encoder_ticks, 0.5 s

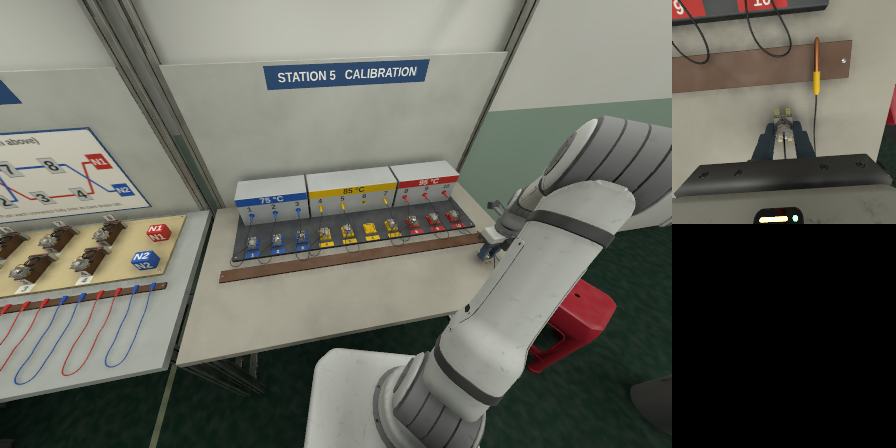R joints 35 33 104 0 43 -51, 492 -305 24, 0 0 -100, 27 -96 0, 25. Torso joints 405. Base. Head 5 46. Camera 4 157 637, 69 6 -72, 9 -100 0
2449,2420,3233,2045,2538,1472,25,405,0,0,2048,2106,2575

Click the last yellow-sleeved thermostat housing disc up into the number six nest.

2428,2363,3100,2052,2724,1489,13,405,0,0,2048,2106,2575
